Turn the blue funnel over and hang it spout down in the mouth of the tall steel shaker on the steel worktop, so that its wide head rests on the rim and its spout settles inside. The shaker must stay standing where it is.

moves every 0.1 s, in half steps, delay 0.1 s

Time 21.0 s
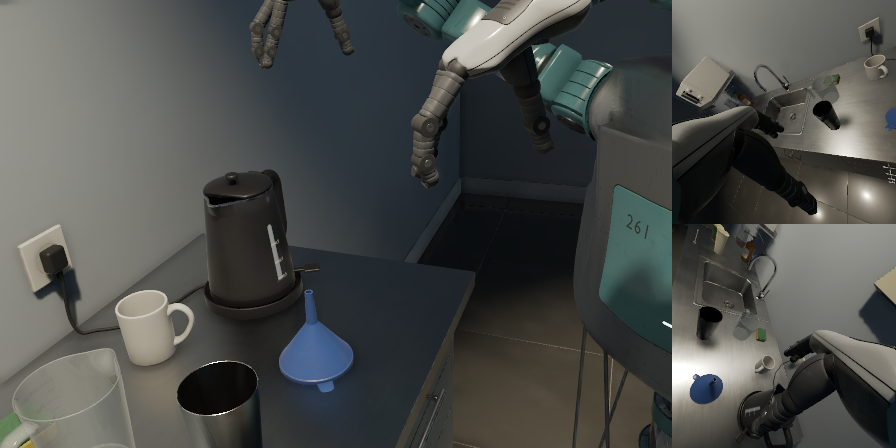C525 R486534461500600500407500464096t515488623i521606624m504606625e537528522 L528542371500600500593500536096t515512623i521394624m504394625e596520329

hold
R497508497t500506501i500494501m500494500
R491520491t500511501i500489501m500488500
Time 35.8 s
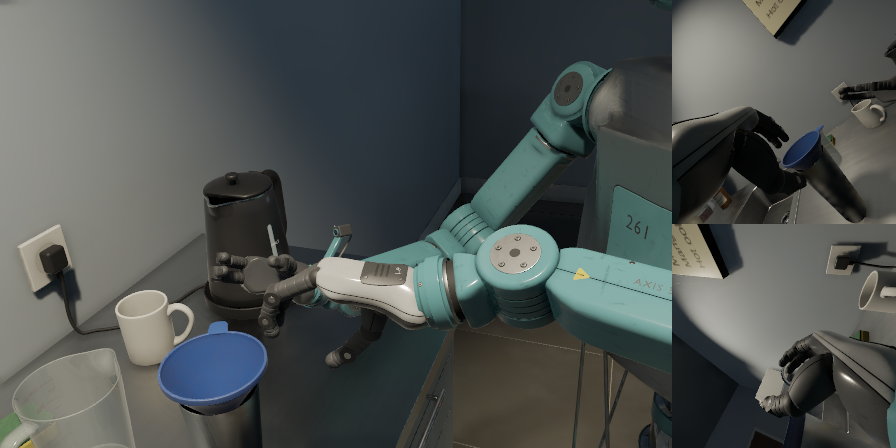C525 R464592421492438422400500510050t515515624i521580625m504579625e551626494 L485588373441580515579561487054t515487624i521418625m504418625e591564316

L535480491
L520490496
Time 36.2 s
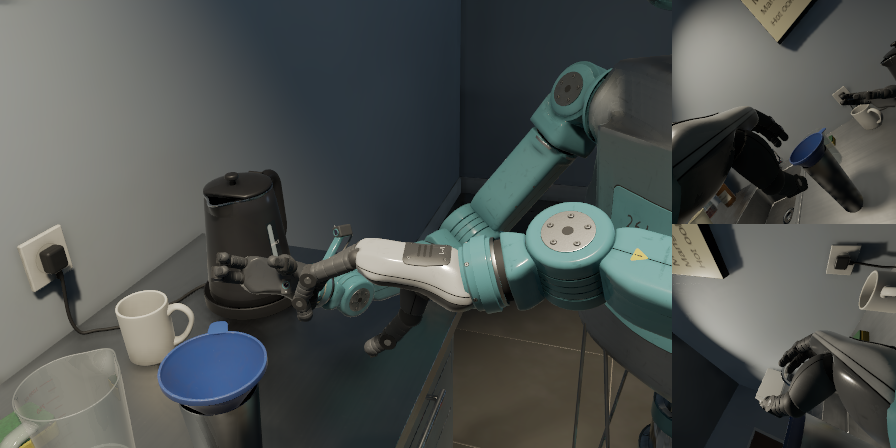C525 R464592421492438422400500510050t515515624i521580625m504579625e551626494 L494582370441580515579560487060t515491624i521416625m504416625e597561311

hold
hold
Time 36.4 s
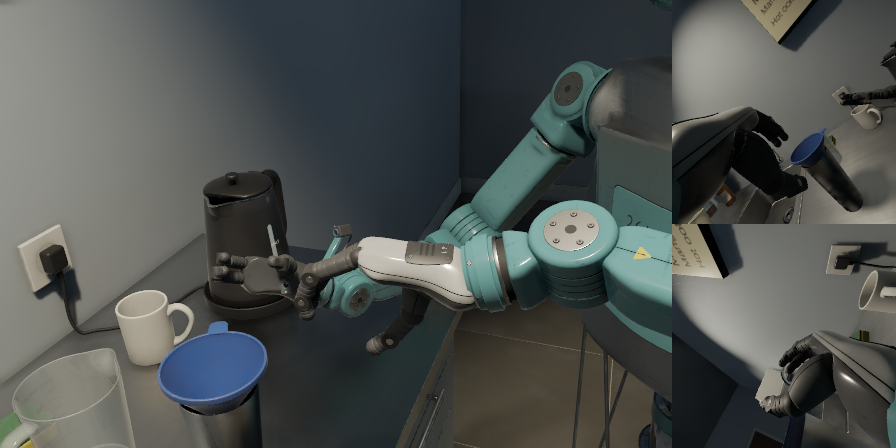C525 R464592421492438422400500510050t515515624i521580625m504579625e551626494 L495582370441580515579560487060t515491624i521416625m504416625e597561311

hold
hold
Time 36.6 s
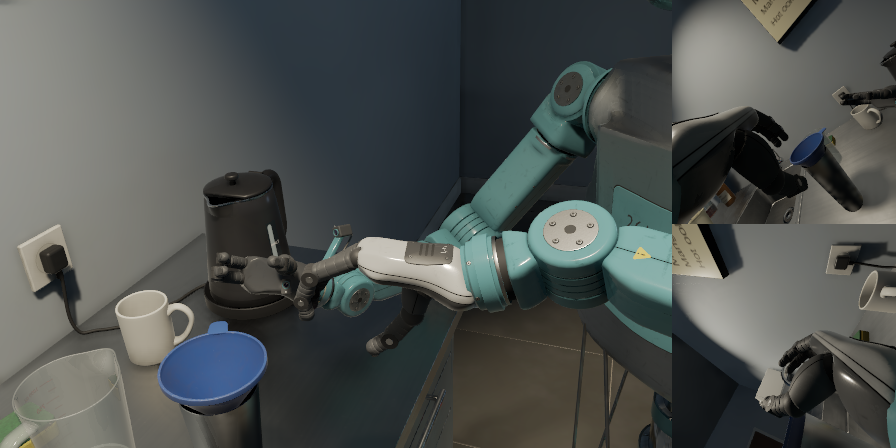C525 R464592421492438422400500510050t515515624i521580625m504579625e551626494 L495582370442580515579560487060t515491624i521416625m504416625e597561311

hold
hold
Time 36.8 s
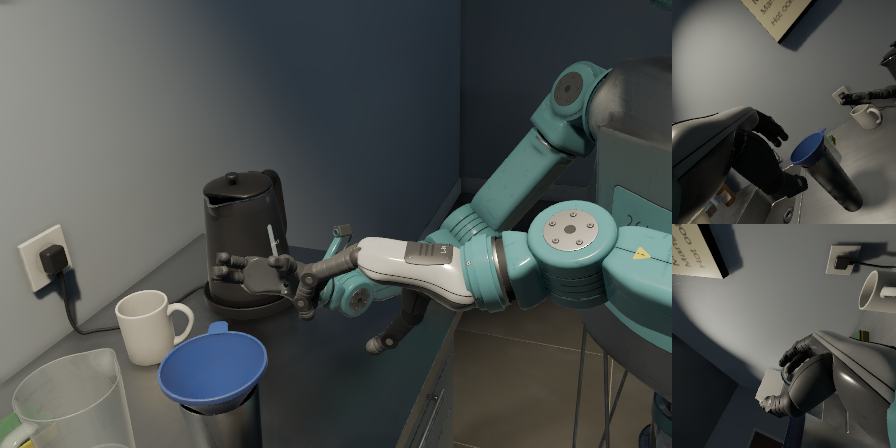C525 R464592421492438422400500510050t515515624i521580625m504579625e551626494 L495582370442580515579560487060t515491624i521416625m504416625e597561311

hold
hold
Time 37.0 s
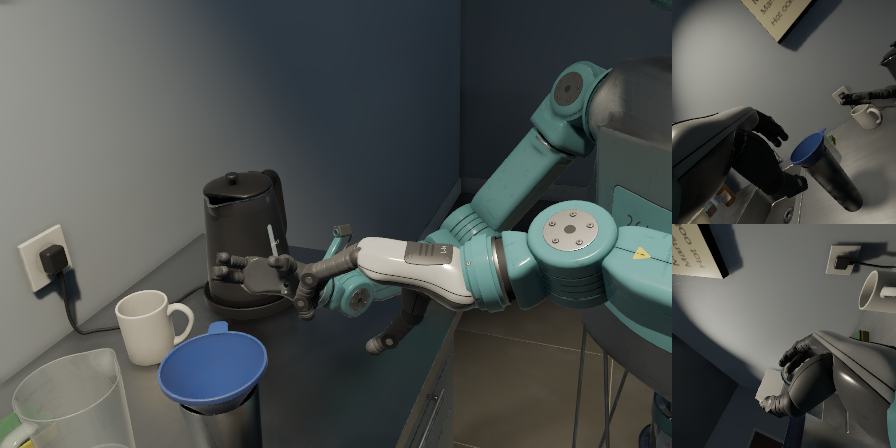C525 R464592421492438422400500510050t515515624i521580625m504579625e551626494 L495582370442580515579560487060t515491624i521416625m504416625e597561311

done
